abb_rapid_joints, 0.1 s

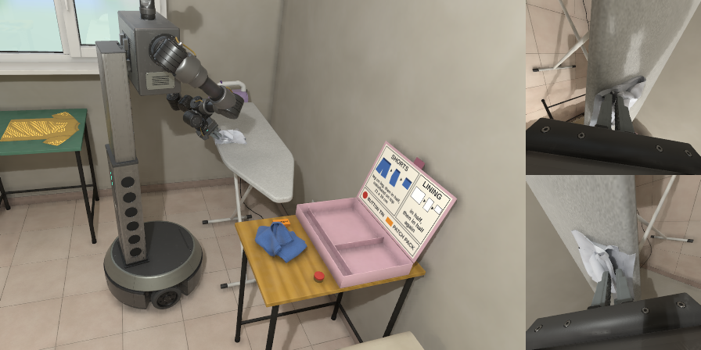R joints 51 -3 -117 96 -74 -92 107, 391 15 111, 75 15 -64, -66 11 -75, 10. L joints 32 34 -106 111 45 -52 -40, 408 102 111, 68 -33 -66, 66 -12 74, 7. Torso joints 944. Base. Camera -334 -1714 1049, 44 73 -53, 88 -46 9
T_ROB_R: MoveAbsJ [50.7,-3.1,-116.5,96.0,-73.8,-91.6,106.9], vmax, fine, tool0;
T_ROB_R: g_MoveTo 10.3;
T_ROB_L: MoveAbsJ [31.5,33.9,-105.9,110.9,45.3,-51.6,-39.9], vmax, fine, tool0;
T_ROB_L: g_MoveTo 7.0;
Set_torso [944.3];
Set_base [0.0,0.0,0.0];

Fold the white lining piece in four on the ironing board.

T_ROB_R: MoveAbsJ [50.6,-3.1,-116.6,95.9,-73.7,-91.8,106.9], vmax, fine, tool0;
T_ROB_R: g_MoveTo 26.7;
T_ROB_L: MoveAbsJ [31.2,33.9,-106.0,110.9,45.8,-51.5,-40.3], vmax, fine, tool0;
T_ROB_L: g_MoveTo 26.0;
Set_base [0.1,0.0,0.0];
